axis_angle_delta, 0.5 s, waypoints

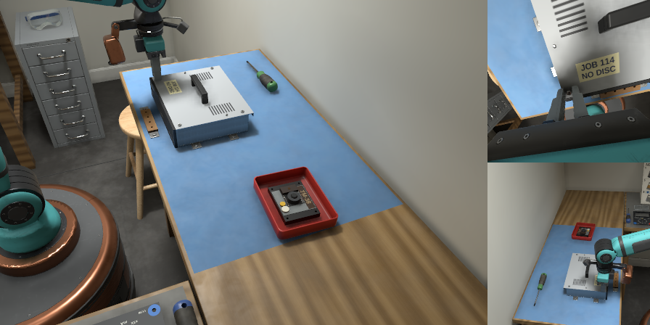R 518 5 71, 0 0 -100, -20 -98 0, 15. Camera 195 -957 633, 40 62 -67, 85 -52 3

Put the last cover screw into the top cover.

position: 0.0 0.0 -0.1; rotation: 0.00 -0.01 -1.00 59.2; gripper: 0.0
